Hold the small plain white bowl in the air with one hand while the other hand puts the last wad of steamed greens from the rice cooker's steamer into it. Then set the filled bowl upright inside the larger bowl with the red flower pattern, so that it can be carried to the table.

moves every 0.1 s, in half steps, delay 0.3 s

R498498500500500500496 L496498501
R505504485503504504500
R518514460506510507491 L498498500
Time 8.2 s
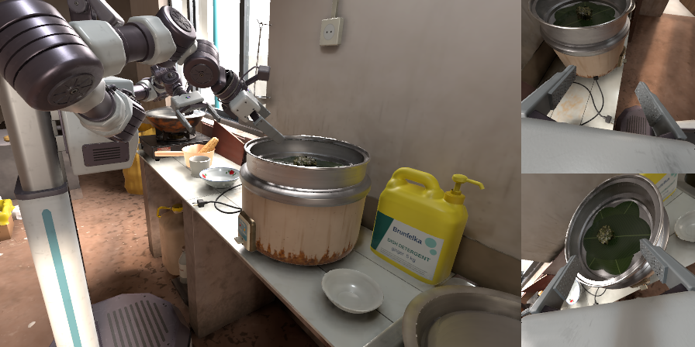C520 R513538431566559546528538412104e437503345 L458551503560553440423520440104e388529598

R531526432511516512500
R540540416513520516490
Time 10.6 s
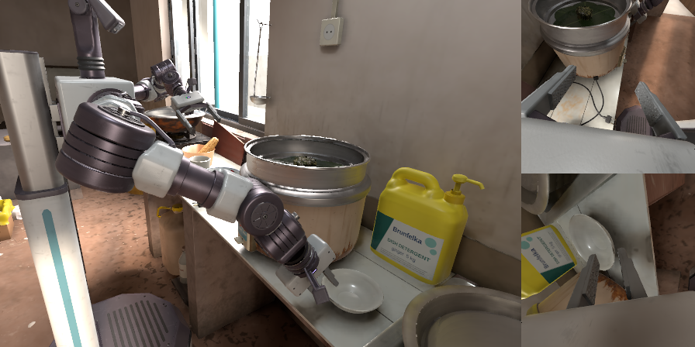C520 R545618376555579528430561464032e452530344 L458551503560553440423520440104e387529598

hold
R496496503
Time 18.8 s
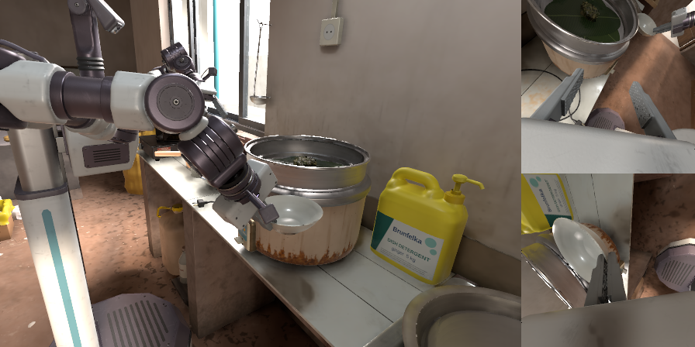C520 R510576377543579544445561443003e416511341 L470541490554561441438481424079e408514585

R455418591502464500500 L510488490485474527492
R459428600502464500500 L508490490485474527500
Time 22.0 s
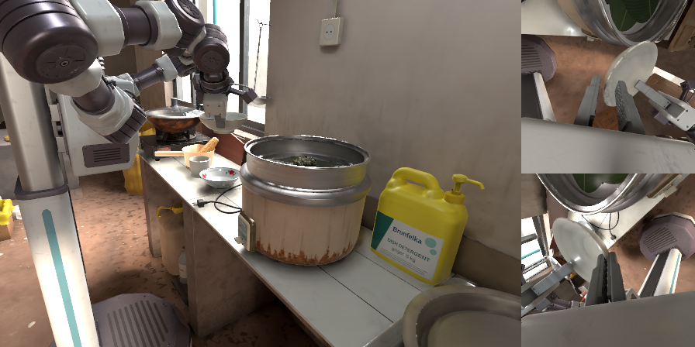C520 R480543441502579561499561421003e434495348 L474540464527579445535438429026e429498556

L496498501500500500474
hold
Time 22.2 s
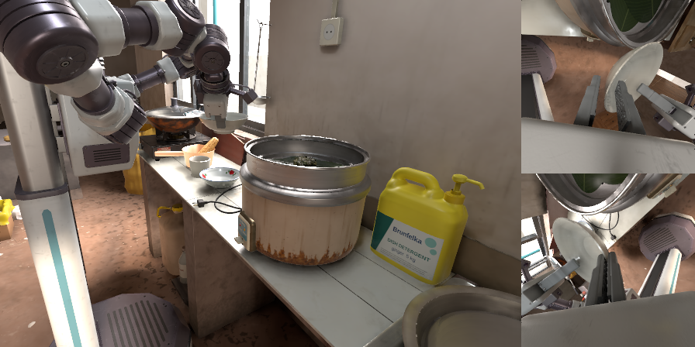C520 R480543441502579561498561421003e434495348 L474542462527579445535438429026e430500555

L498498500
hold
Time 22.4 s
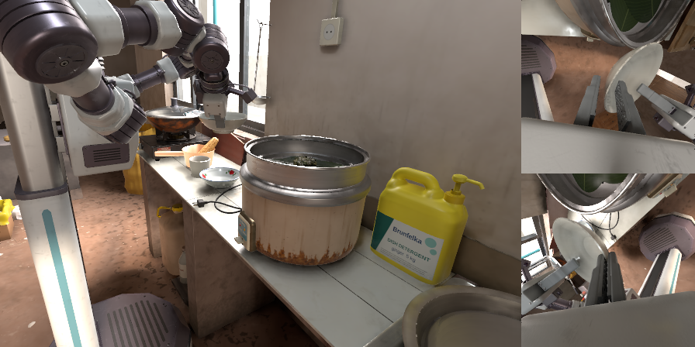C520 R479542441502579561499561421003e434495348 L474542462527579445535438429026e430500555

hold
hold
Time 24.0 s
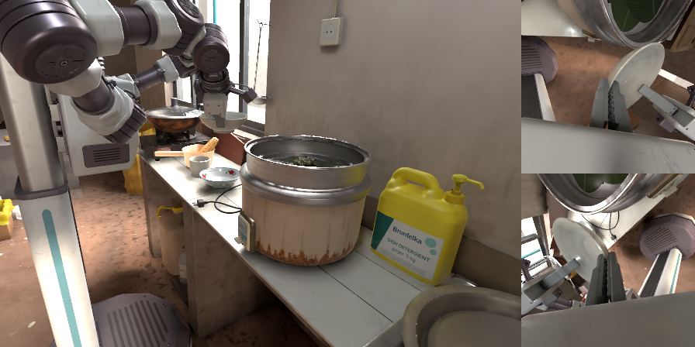C520 R480542441502579561498561421003e434495348 L474542462526580446535440428004e430500554

hold
hold
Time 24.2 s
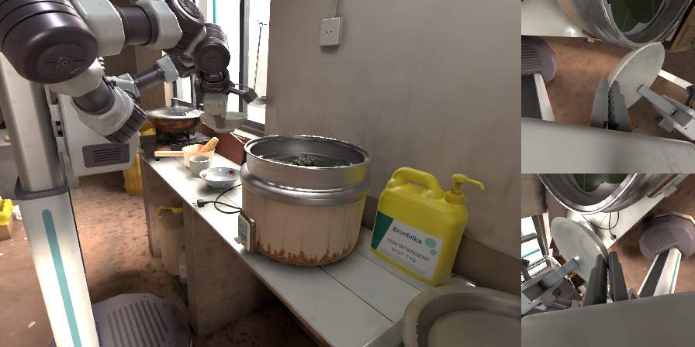C520 R479542441501579561499561421007e434495348 L475542462527580446535439429004e430500555

R496486491500500500503
R496462472
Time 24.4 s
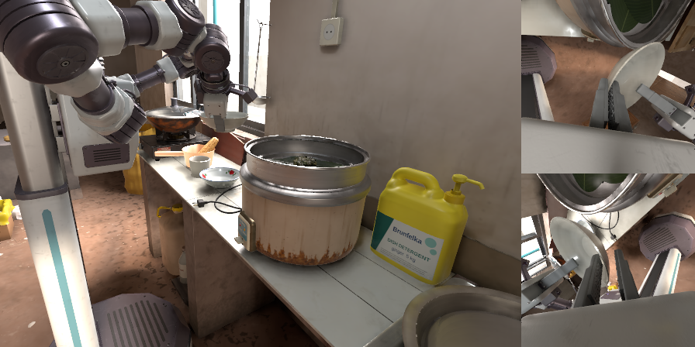C520 R479542441501579561499561421022e434495348 L475542463527579445535439429004e430500555

R512452467499498494508
R541460481499494484500
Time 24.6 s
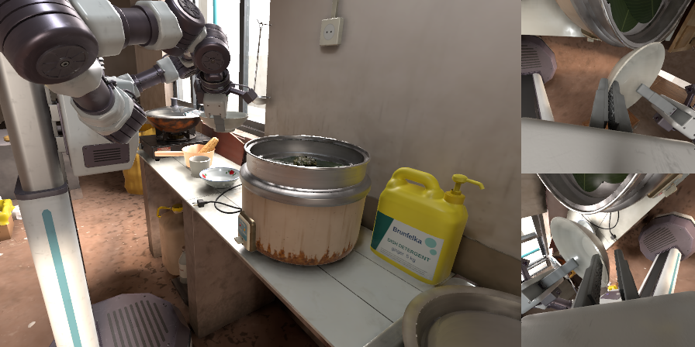C520 R479542441501579561499561421022e434495348 L475542463527579445535439429004e430500555

R571478500497490474510
R592494510496486468500
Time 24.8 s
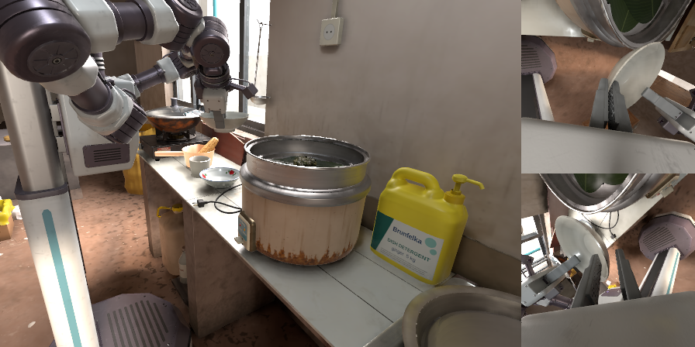C520 R480538438501579562499562421027e432495348 L475542463527579445535439429004e430500555

R599504515493486465510
R599512517490486461500
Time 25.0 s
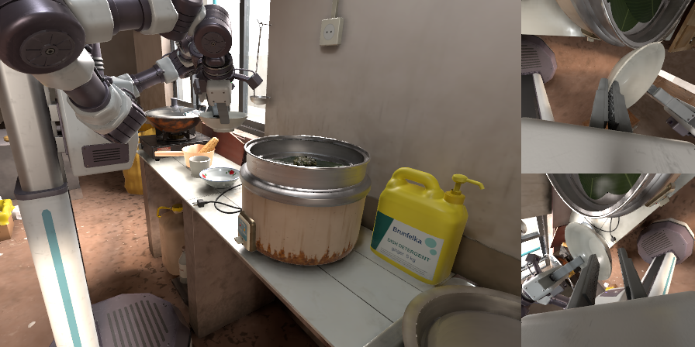C520 R485535436505579561505561421033e431492349 L474542462527579445535439429004e430500555

R595518517488488462511
R592526520486488462500
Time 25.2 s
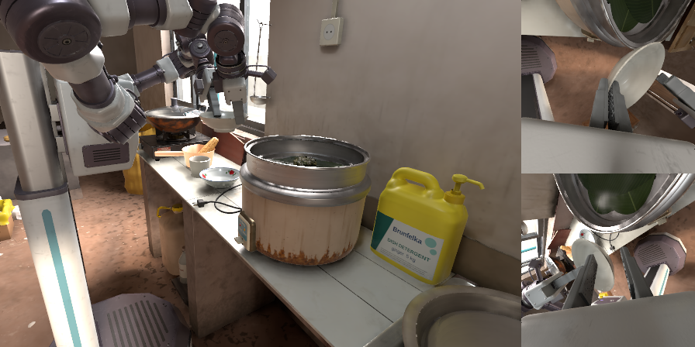C520 R494535438510579560516558420041e435489352 L475542463527579445535439429004e430500555

R588534523485490464512
R583542528481490465500
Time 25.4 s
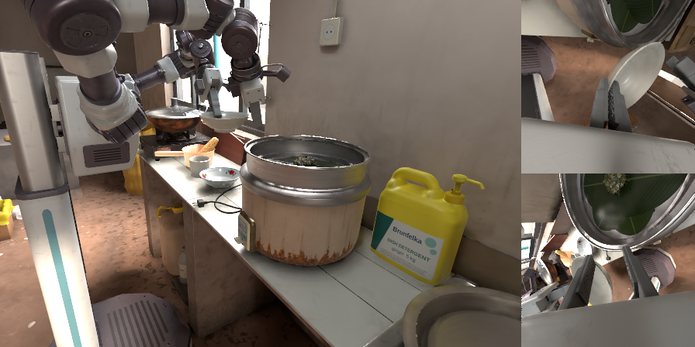C520 R505536439517580558527553419048e440486355 L475542463527579445535439429004e430500555

R578548531479490466511e558472556
R571552537477488466500
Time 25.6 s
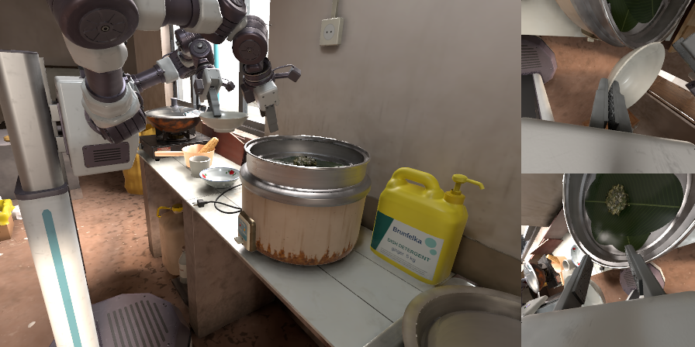C520 R514539441525580555536545418056e445484358 L474542463527579445535439429004e430500555

R561554541476488470510
R552554545474488473500
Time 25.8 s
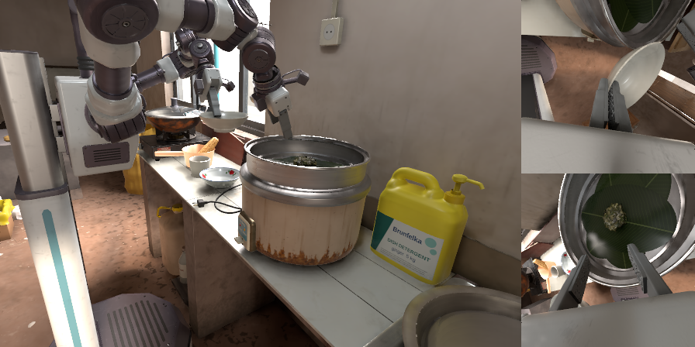C520 R522544444532580550543535417064e451482363 L475542463527579445535439429004e430500555

R541550543477490476507
R528544539480490482500
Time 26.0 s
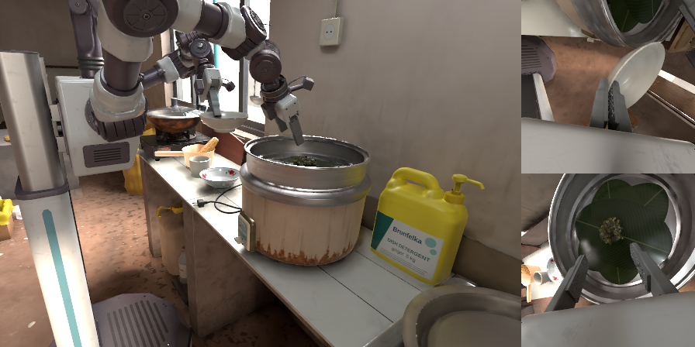C520 R529549447538581545550523417072e457478369 L475542463527579445535439429004e430500555

R514530530487494486500e540500545
R503512516e524506520
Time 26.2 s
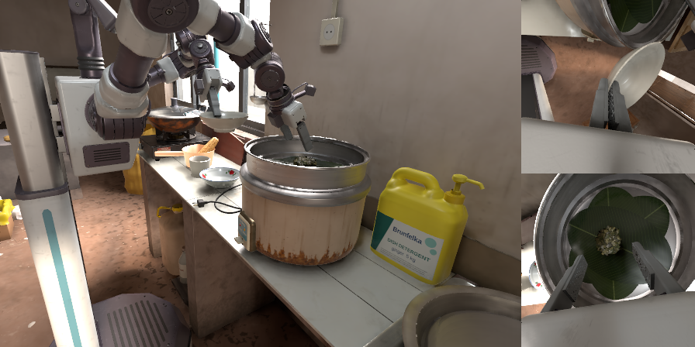C520 R534553450542581541554514417077e463476376 L475542463527579445535439429004e430500555

Re511506504
R498496498500500500500
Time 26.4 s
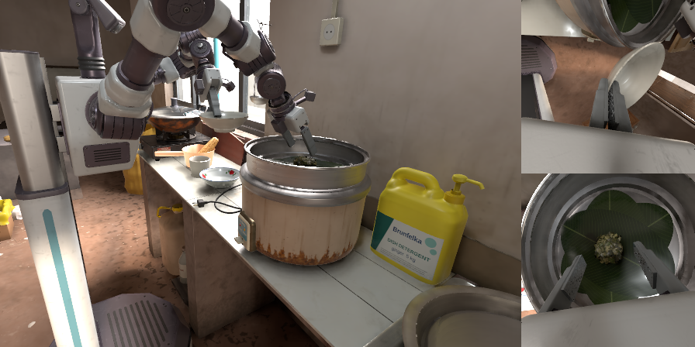C520 R538559455547581535558502418082e468474383 L475542463527579445535439429004e430500555

hold
hold
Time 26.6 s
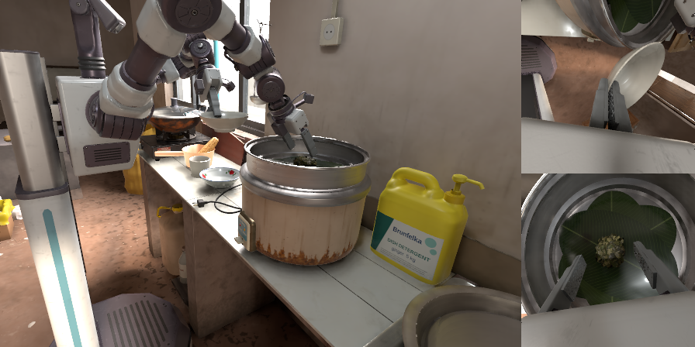C520 R538560456548581535558500419082e470475386 L475542463527579445535439429004e430500555

hold
R496498501
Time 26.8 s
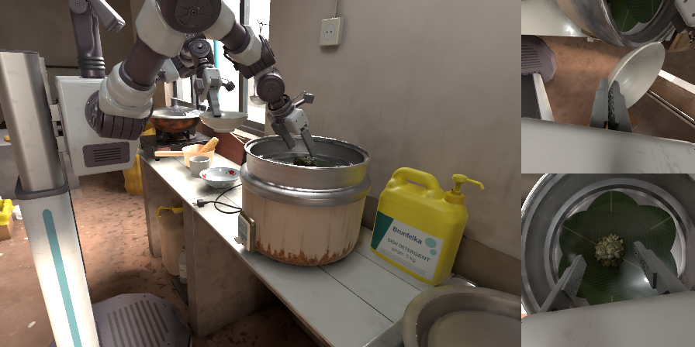C520 R538560456548581535558500419082e470475385 L474542462527579445535439429004e430500555

hold
R494498501
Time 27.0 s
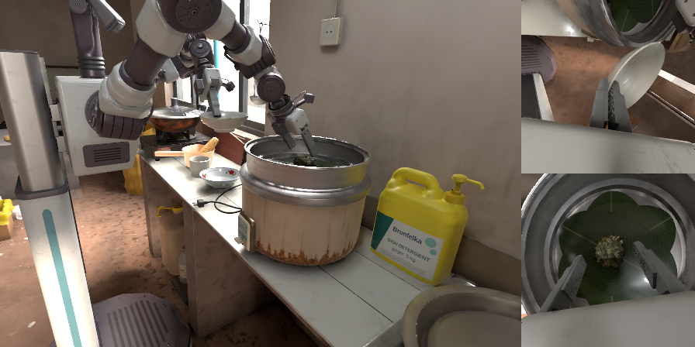C520 R538560456548581534558500419082e470475386 L475542463527579445535439429004e430500555

hold
hold
hold
